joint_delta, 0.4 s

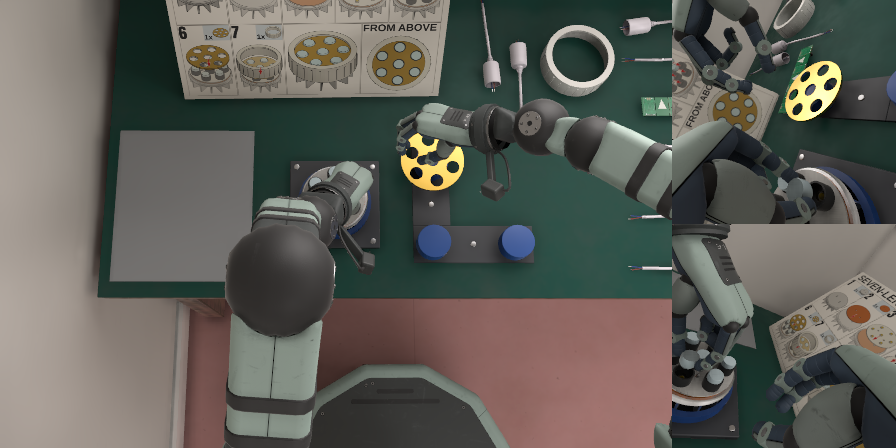R joints 116 19 38 90 -8 -19 -50, 534 19 131, -16 33 -93, 56 81 19, 17, tips 12 25 104, 20 55 105, 5 55 105, -9 34 55. L joints 139 -6 1 122 -20 17 -25, 475 106 87, 0 0 -100, -86 51 0, 7, tips 13 -25 104, 13 -52 105, 5 -37 58, -8 -34 52. Torso joints 662. Base. Camera 202 140 1106, 23 -1 -97, -1 -100 1

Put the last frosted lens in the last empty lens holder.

R516476462519519553450501t500500500i500500500m500500500r500500500 L476498502491502515498493t501496499i500504499m500500501r500500500 B500500500
